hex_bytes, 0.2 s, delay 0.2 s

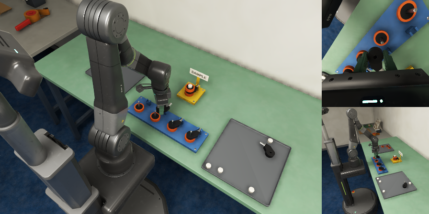R 5 870 698, 1 100 -1, -21 1 98, 37. Base. Camera 982, 1 78 63, 100 -1 0

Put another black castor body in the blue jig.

82482781B8147F27E3C8B800800800
